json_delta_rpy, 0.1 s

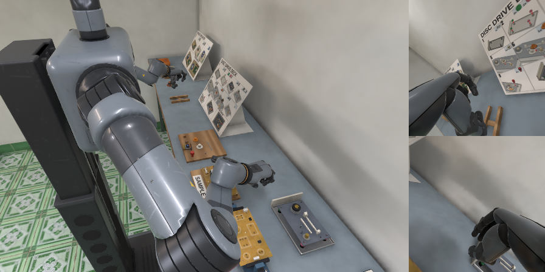R 479 -165 102, 32 10 -94, 93 17 33, 19, tips 16 29 123, 25 64 125, 6 65 125, -13 41 67. L 359 619 151, 20 28 -94, -73 -59 -33, 20, tips 17 -21 108, 26 -71 109, 6 -44 74, -13 -40 66. Base. Camera 132 -642 714, 23 77 -60, 96 -29 0

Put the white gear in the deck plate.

{"right": {"position": {"x": -7.8, "y": 21.8, "z": -0.3}, "rotation": {"roll": -0.2, "pitch": 0.0, "yaw": 1.0}}}
